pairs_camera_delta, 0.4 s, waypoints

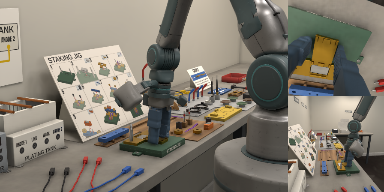R 30 130 1437, -10 97 21, -52 12 -85, 47. Base. Camera 454, -1 -98 -21

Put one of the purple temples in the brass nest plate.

position x=+0 y=-19 z=-4 rotation rx=+0.0 ry=+0.1 rz=+0.0 | base forward=+0 left=+0 turn_left=+0.0
